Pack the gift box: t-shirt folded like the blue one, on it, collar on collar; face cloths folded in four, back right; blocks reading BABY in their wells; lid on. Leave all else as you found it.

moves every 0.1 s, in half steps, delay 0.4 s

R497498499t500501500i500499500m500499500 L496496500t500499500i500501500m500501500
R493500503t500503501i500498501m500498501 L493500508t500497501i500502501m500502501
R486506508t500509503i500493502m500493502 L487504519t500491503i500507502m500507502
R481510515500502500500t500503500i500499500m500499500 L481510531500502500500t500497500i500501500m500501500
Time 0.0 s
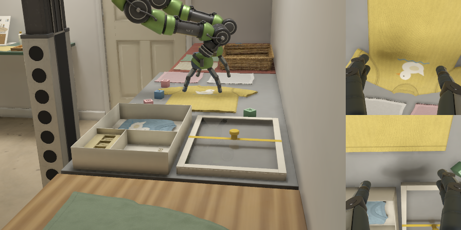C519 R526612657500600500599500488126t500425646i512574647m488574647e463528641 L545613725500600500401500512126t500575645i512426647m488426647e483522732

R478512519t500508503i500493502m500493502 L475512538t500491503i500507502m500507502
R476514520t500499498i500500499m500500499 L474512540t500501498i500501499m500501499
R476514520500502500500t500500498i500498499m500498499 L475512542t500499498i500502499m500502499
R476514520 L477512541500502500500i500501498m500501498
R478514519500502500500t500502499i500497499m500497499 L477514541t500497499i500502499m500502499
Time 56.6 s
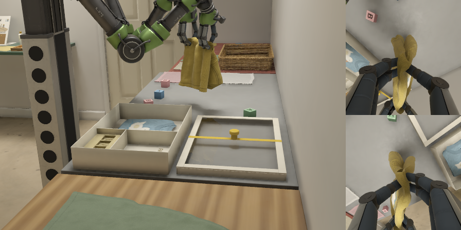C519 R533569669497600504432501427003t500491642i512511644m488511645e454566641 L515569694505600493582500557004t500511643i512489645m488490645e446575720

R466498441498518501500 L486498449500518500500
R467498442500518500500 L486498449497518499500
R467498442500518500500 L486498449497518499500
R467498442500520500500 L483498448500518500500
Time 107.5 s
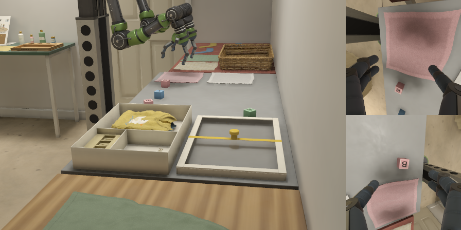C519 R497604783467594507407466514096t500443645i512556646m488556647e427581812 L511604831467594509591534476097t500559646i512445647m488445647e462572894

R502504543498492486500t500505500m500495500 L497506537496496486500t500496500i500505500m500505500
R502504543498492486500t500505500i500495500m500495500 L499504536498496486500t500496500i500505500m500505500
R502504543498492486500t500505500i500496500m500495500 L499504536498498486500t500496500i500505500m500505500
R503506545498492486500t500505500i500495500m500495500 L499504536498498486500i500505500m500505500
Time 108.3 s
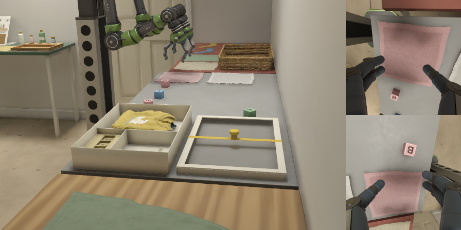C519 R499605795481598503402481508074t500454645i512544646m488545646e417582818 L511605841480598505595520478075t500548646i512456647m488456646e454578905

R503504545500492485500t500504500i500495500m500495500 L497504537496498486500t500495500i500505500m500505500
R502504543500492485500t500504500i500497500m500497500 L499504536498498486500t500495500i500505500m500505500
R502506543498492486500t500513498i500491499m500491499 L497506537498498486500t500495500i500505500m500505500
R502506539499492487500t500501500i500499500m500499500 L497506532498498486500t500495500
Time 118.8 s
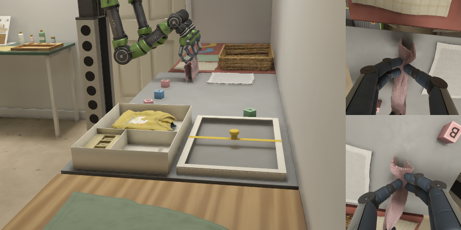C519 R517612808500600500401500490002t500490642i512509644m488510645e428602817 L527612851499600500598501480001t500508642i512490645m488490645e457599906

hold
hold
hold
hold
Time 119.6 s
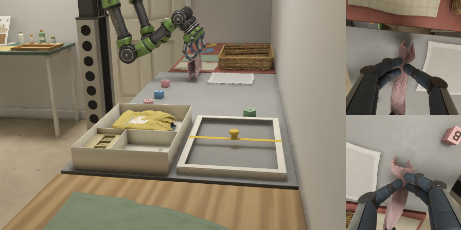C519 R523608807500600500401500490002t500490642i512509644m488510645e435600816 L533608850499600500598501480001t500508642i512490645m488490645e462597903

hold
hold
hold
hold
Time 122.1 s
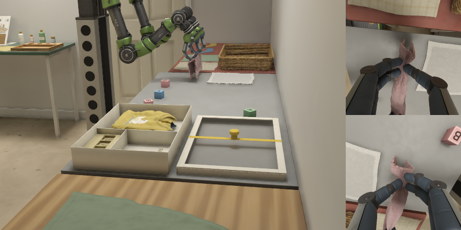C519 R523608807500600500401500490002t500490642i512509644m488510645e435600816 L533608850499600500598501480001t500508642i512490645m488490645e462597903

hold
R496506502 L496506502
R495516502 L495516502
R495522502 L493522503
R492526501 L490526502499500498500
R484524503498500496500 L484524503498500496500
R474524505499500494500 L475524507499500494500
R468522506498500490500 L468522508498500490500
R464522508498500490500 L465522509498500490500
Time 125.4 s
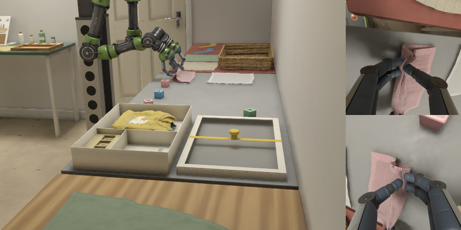C519 R495632813528596494405528489001t500490643i512509644m488509645e379597822 L505631856528596494594472481001t500509643i512491645m488490645e432603934

R476512504 L476512506
R486506502498500496500
R494502501
hold
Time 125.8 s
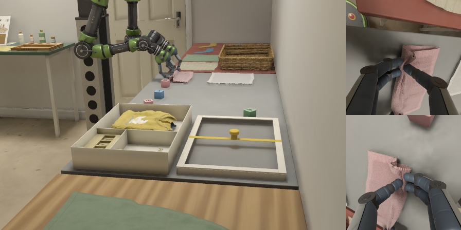C519 R491634814532595494406531489001t500490643i512509644m488509645e371594823 L501634856531595493593468481001t500509643i512491645m488490645e430602940

hold
hold
Lt500482491i500514494m500514494
Rt500517492i500488495m500488495 Lt500484492i500513495m500513495
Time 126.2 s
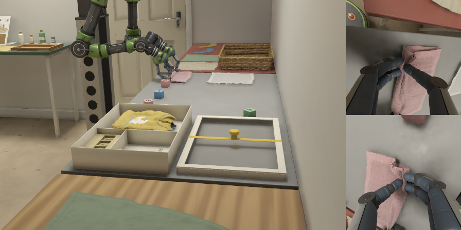C519 R488635814534594493406533489001t500490643i512509644m488508645e367592822 L499635857533594493592466481001t500509643i512491645m488490645e429602942

Rt500516492 L498500501t500485492i500512495m500512495
Rt500511495i500492497m500492497 Lt500489495i500508497m500509497
R498498501t500501500i500501500m500501500 L496498502t500500499i500499500m500499500
Rt500493503i500507502m500507502 Lt500507502i500494501m500494501
Rt500492503i500508502m500508502 Lt500508503i500493502m500493502
Rt500492502 Lt500508502i500494501
Rt500497500i500503500m500503500 Lt500504501i500497501m500498501
R498500501 Lt500501500
Rt500498500i500503500m500503500 Lt500502500i500497500m500497500
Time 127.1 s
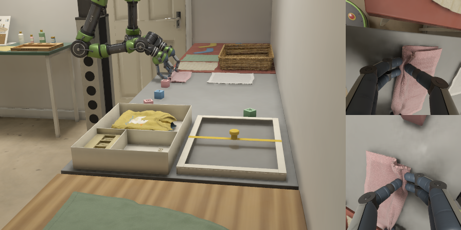C519 R488635814534594493406533489005t500489644i512511645m488511646e367592822 L498635857533594493592466481006t500511643i512489645m488488645e429602942

hold
R498498501 L498498501
hold
Rt500496500i500503500m500503500 Lt500503500i500497500m500497500
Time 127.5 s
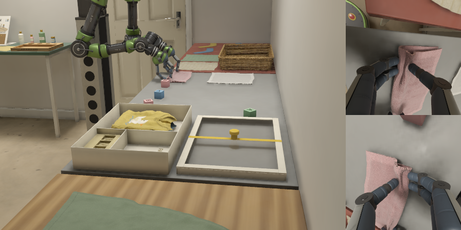C519 R488635814534594493406533489018t500482645i512517646m488517647e367592822 L498635857533594493592466481018t500518646i512483647m488483647e429602942

hold
R498498501 L498500501
Rt500499500
Rt500497500i500503500m500504500 Lt500503500i500497500m500497500
Ri500503500m500503500 L498498501t500503500i500497500
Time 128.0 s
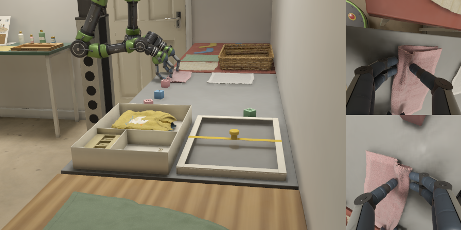C519 R488635814534594493406533489024t500479646i512520647m488520647e366592822 L498635857533594493592466481023t500521646i512480647m488480647e429602943

hold
hold
R498498501t500498500i500503500m500503500 L498498501t500503500i500497500m500497500
R492492501501500502500 L492492501501500502500
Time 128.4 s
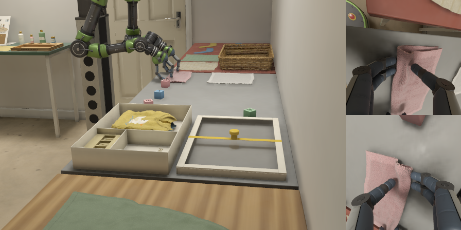C519 R488635814534594493406533489031t500475646i512523647m488523647e366591822 L498635857533594493592466481030t500524646i512477647m488477647e429602943

R486486504502500504500t500497500i500504500m500504500 L486486502502500504500t500503500i500497500m500497500
R480480505502500505500t500497500 L480480505500500504500t500503500i500497500m500497500
R480476505501500506500m500502500 L480478505501500506500
R484476503501500508500i500501500 L485476505501500506500
R492474501501500508500t500498500i500501500m500502500 L492474501501500508500t500501500i500498500m500498500
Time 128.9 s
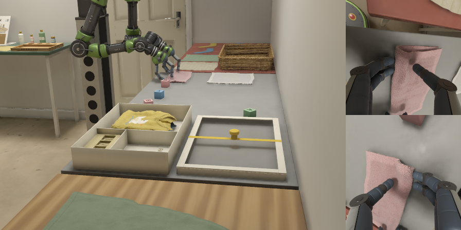C519 R487635814534594493406533489037t500473646i512526647m488526647e366591822 L498635857533594493592466481037t500528646i512474647m488474647e429602943

R498474501501500508500t500499500i500501500 L498472501501500508500
R502472499501500508500t500498500i500502500 L502472499501500508500t500502500
R502472499501500508500t500499500 L503472501501500508500
R502474499501500508500 L502474499501500508500
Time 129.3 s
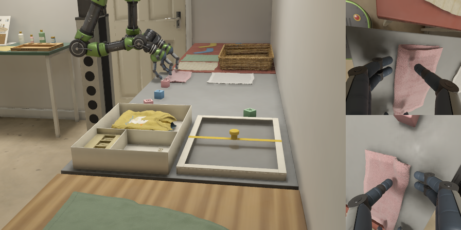C519 R485632815531595494405530489042t500470646i512529647m488529647e365591822 L495632858531595493593469481042t500530646i512471647m488471647e429602943

R503480501 L502480499
hold
R500494500
hold
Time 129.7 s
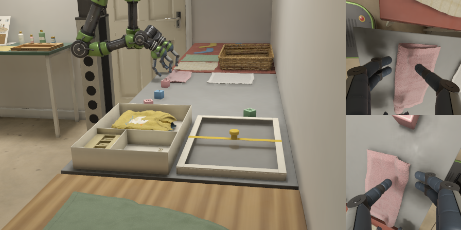C519 R484628815526596495404526489045t500468646i512530647m488530647e368592823 L495628858526596494594473481045t500532646i512470647m488470647e430602941

hold
hold
hold
hold
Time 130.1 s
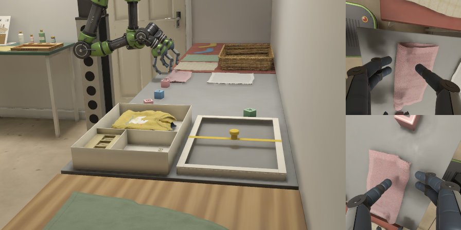C519 R485625815524597495403524489046t500468646i512531647m488531647e370593822 L495625858523597495595476481045t500532646i512470647m488470647e431602939

hold
R500502500 L500500500
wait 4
R529486496501500506500 L528488494501500506500
R557474490501500513500 L558476487503500512500
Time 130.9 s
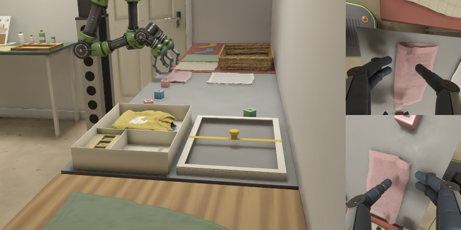C519 R485626815524597495403523489046t500468646i512531647m488531647e370593823 L495625858523597495595476481045t500532646i512470647m488470647e431602938

R586462485503500516500 L584464482503500516500
R596462483504500518500 L595462481504500518500
R599472481503500516500 L598472480503500516500
R599482481503502512500 L599482481503500512500
R597492480502504510500 L597492482501500508500
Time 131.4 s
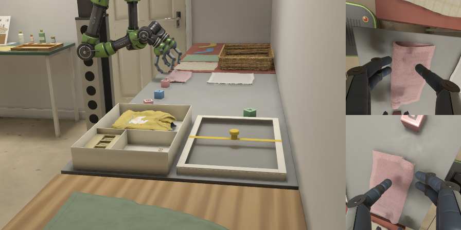C519 R489624814521598495403520489046t500468646i512531647m488531647e376596822 L499623857520598495596479481045t500532646i512470647m488469647e432603935

R597496482501504508500 L597496482501500506500
R597498482501504506500 L597500482501500506500
R599500481501504506500 L599500481501500506500
R599500481502504505500 L599500481502500505500
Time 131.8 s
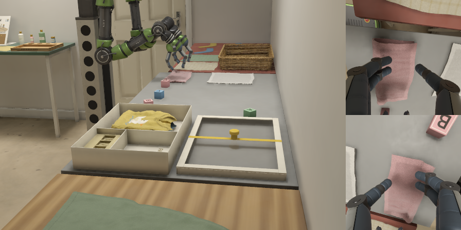C519 R504620811513599497401512490046t500468646i512531647m488531647e400602821 L514620853511599497597488480045t500532646i512470647m488469647e441603921

R599500481502504505500 L599500481502500505500
R599500481502504505500 L599500481501500506500
R597500482501504506500 L597500482501500506500
R597500480501504506500 L597500482501500506500
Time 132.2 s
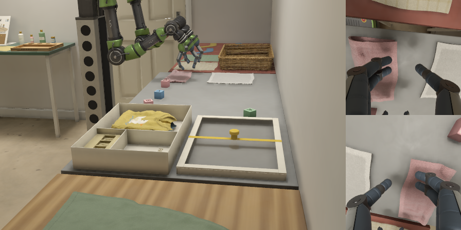C519 R520620808508600498401508492046t500468646i512531647m488531647e418603818 L530620850507600498598492480045t500532646i512470647m488469647e451601912

R597498480501502506500 L597500482501500506500
R598498480501502506500 L600500483
R599500481501504506500 L597500482500500504500
R597510482 L596510483
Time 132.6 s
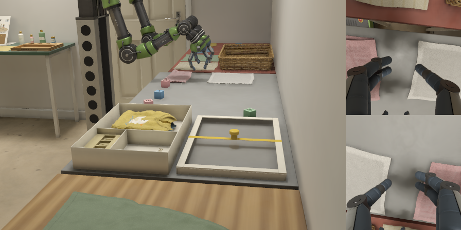C519 R535620805504600499400504495046t500468646i512531647m488531647e435600816 L545620847503600499598496480045t500532646i512470647m488469647e463597904

R593520482 L593518482
R589528484 L590528481500500500500
R589530484501502497500 L590530481
R589532484 L588532482
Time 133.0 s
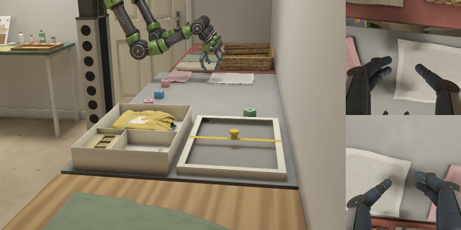C519 R551621801500600500400500496046t500468646i512531647m488531647e450595813 L561621844500600500598500480045t500532646i512470647m488469647e475590898

R585530484499502498500 L585530484
R560522488499502498500 L560522488
L534512493
hold
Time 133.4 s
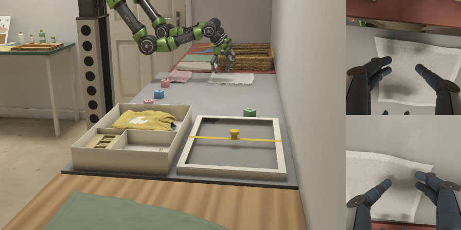C519 R565625799499600500400499497046t500468646i512531647m488531647e463588811 L575625841499600500598501480045t500532646i512469647m488469647e486582893

hold
hold
hold
R501512502 L498512501
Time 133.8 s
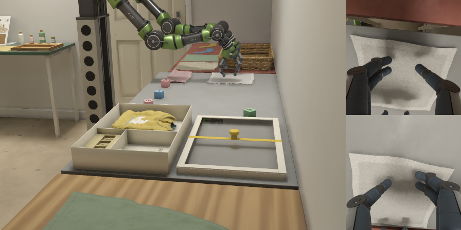C519 R575629796499600500400499498046t500468646i512531647m488531647e471582810 L585629839499600500598501480045t500532646i512469647m488469647e494573889

R501526502 L498526501
R499538503 L498536501
R498540501 L498540501
R498534501 L499532503
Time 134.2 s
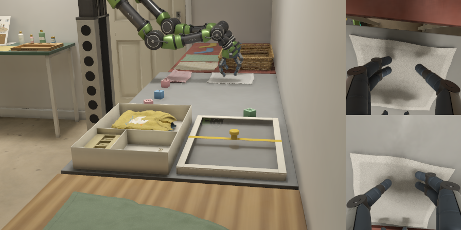C519 R575629796500600500400500498046t500468646i512531647m488531647e472581810 L585629839500600500598500480045t500532646i512469647m488469647e495572889

R498524501 L497524503
R498516501 L497516503
R498512501 L498512501
R498512501 L498512501
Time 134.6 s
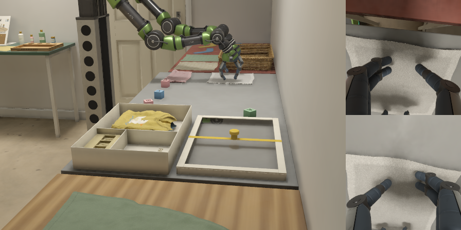C519 R575635796500600500400500498046t500468646i512531647m488531647e472581810 L585634838499600500598501480045t500532646i512469647m488469647e495572889

R496512502 L498510501
hold
hold
Rm500501500 L498506501i500499500m500499500
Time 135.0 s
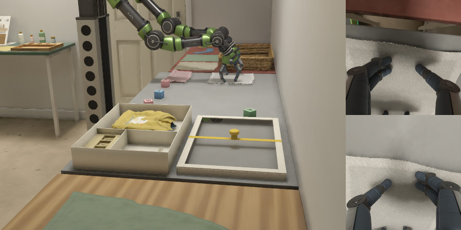C519 R575637796500600500400500498046t500468646i512531647m488531647e472582810 L585637839500600500598500480045t500532646i512469647m488469647e495572889

Lm500499499
hold
hold
Lt500499500
Rt500505499i500496500m500497500 Lt500494499i500504500m500503500
